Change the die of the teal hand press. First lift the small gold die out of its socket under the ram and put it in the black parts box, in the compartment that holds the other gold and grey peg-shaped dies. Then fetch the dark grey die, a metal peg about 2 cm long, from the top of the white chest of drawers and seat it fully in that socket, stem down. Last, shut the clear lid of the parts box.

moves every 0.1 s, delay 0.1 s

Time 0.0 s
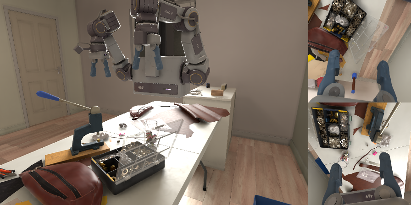C514 R444516433500600500412500548072e434459490 L495507387500600500588500452072e532461434

hold
R500498500 L500498500
R500492500e500492500 L500491500e500492500
R500483500e500483500 L500483500e500483500
R500473500e502475500 L500474500e499475501
R500468500e504472501 L500469500e497473503
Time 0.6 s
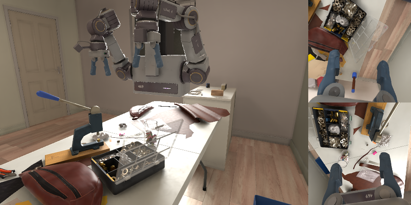C514 R444514433500600500412500548072e434457490 L495505387500600500588500452072e531458434

R500468500e504472501 L500468500e496473504
R500472500e502473500 L500472500e498474502
R500475500e500474500 L500474500e499474500
R500475500e500474500 L500474499e500474500
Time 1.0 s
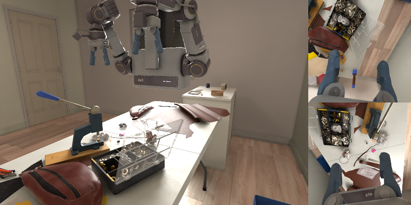C514 R444503433500600500412500548072e435447491 L495494387500600500588500452072e530449435

R500474500e500474500 L500474500e500474500
R500476500e498475499 L500477500e502474498
R500483500e494478499 L500483500e505476494
hold
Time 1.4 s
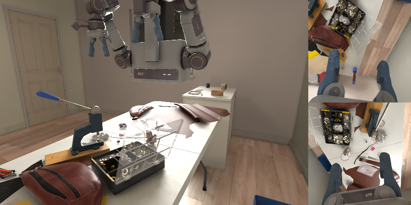C514 R444495433500600500412500548072e435438490 L495486387500600500588500452072e530441435

hold
hold
hold
hold
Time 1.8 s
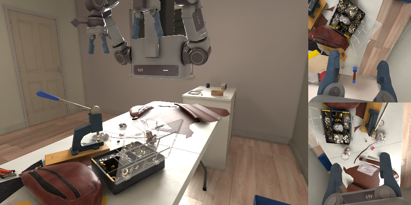C514 R444493433500600500412500548072e434435490 L495484387500600500588500452072e532437433

B500499502
B501493508
B501485519
B502475531
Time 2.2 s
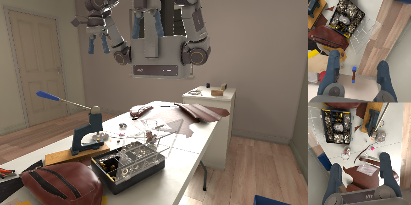C514 R443493433500600500411500546072e433435490 L495484388500600500589500454072e531437434

B504466542
B506459552
B507452561
B507447568
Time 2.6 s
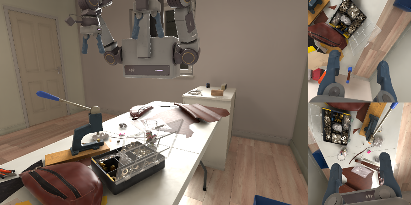C514 R438493430500600500406500534072e422435486 L495484392500600500594500466072e526437441

B508442574
B509439578
B510437580
B510437580
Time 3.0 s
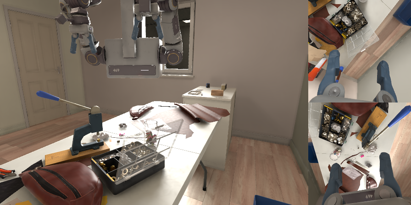C514 R431493423500600500401500513072e403435475 L495484399500600500599500487072e514437454

B510438579
B509441576
B508445571
B507450565
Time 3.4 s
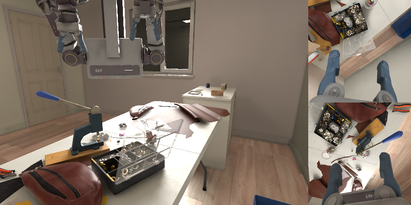C514 R424493415500600500401500490072e386435458 L492484406500600500599500510072e499437464

B506456557
B505462548
B503470537
B502479526
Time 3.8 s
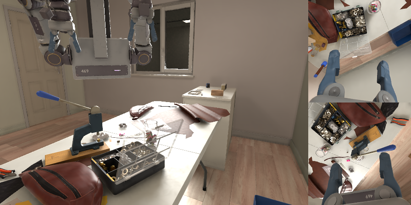C514 R421493408500600500403500474072e376435444 L490483410500600500597500526072e486437469

B501489515
hold
hold
hold
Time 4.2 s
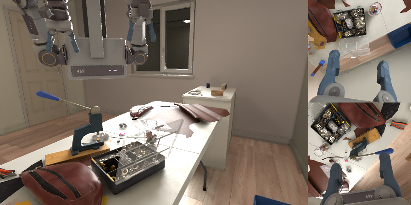C514 R421493406500600500405500470072e373435439 L490483411500600500595500530072e482437470

hold
hold
R499501499500498500460 L499502499499498501460
R497503497500495500460 L497506497498496502500
R494507494500489500460 L494512493497491504500e521502500
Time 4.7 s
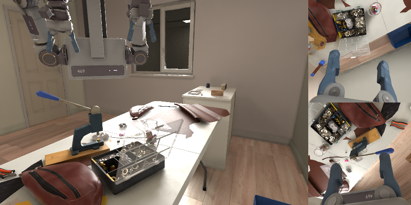C514 R421493407500600500405500470072e373435439 L489484411500600500595500530072e482437470

R491510491500484500500 L491517490495487506500e530505500
R488513489500480500460 L489521487494484508500e537508500
R487515488500477500500 L487523485493482510500e541511500
R485516488500476500500 L486525484492481511500e541514499
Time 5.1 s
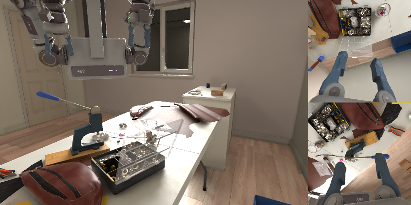C514 R418496404500600500411500455051e371436438 L487489408494600495591507542041e491438470

R485516488500476500500 L485527484492480512500e540518498
R485516488500476500500 L486529484493480512500
R485516488500476500500 L486530485494480513500
R484517489500476500500 L486532486494480513500
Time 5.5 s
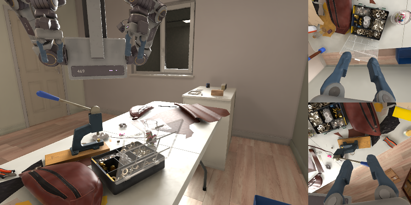C514 R414501400500600500427500432028e368437436 L482498403485598485577522560032e504444469

R484517490499475500500 L486534487494481514500
R484517490499475500500 L486537488495481515500
R484517491500476500500 L486540489496481515500
R484516491500477500500 L486544491496481515500
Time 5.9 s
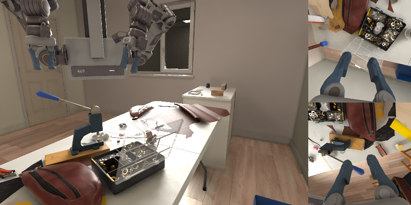C514 R408507396500600500450500414028e365438435 L478509398475593474558536573032e514453467

R485515493500479500500 L485548494497482516500
R488512495499484500500 L485551498497483516500
R492508497500489500500 L485554502498483517500
R496504498500494500500 L485557506498483517500
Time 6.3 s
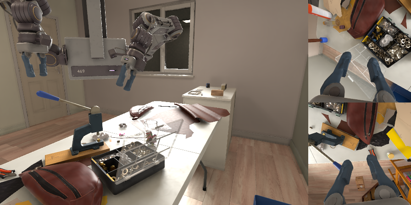C514 R403512393500600500473500404028e363439434 L473525396466587464534547582032e522465465

L485558511499484517500
L484559517499484517500e519550505
L484559523500485518500
L483559528500486518500
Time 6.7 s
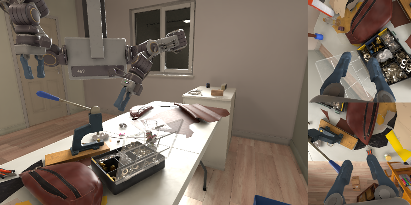C514 R402513393500600500478500402028e362439434 L468544398457579455508552585032e528479465

L483557532500486518500
L483554538501487518500
L483550543501487518500
L483545548501487519500
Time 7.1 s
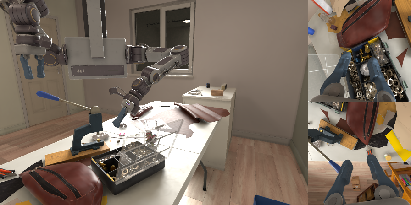C514 R402513393500600500478500403028e362439434 L462563408450569448483551584032e532496469

L483541551502488519500
L483535553502488520500
L483528553502489521500
L483521552502489521500
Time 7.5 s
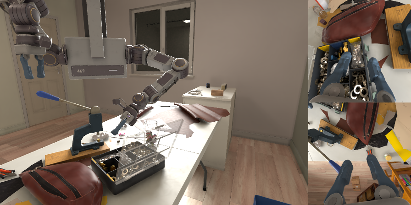C514 R402513393500600500478500403028e362439434 L456577424444559441461543581032e534512478

L484514551503490521500e495536534
L485508549503490521500
L485502546503491522500
L485496542503492522500
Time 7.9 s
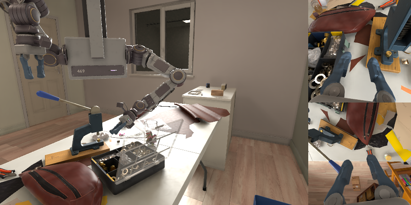C514 R402513393500600500478501403028e362439434 L450583441439546436442529576032e532524489

L486494538503493522500
L485497530503494520500
L484504522503495518500
L482516508502496513500
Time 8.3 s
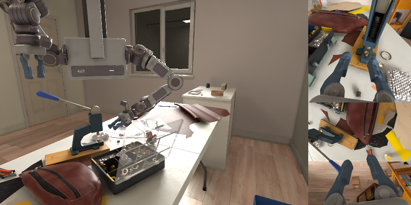C514 R402513393500600500478500403028e362439434 L445581454435533431430510571032e530531497

L481526496501498508500
L480529487500499504500
L482525484
L486517486
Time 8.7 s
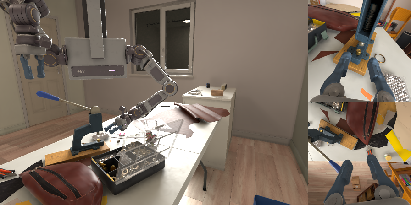C514 R402513393500600500478500403028e362439434 L439588455434526430427500569032e522539496

L491511490
hold
hold
hold
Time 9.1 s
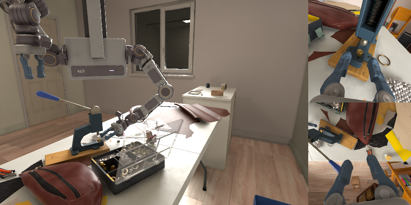C514 R402513393500600500478500403028e362439434 L435593451434525429427500568032e517543494

hold
L498500498500500500494
L496500497
L493500493
L491500491501500499500
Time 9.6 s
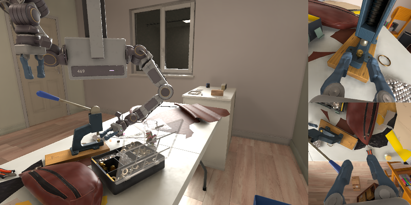C514 R402513393500600500478500403028e362439434 L435593450434525429427500568027e517543493

L490501489
L490501489
L492501492
L494501495
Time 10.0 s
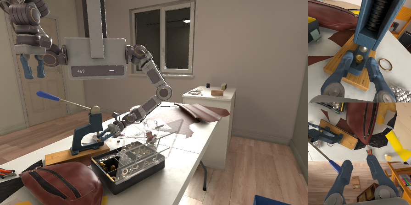C514 R402513393500600500478500403028e362439434 L432593447434527430427500568026e514544491

L497500497
hold
hold
L500500500500500500474
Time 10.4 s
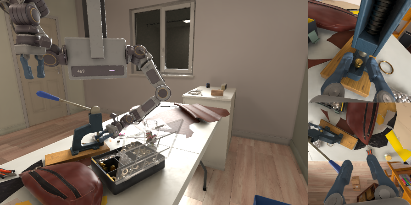C514 R402513393500600500478500403028e362439434 L430594445434527430427500568026e513545490

hold
hold
hold
hold
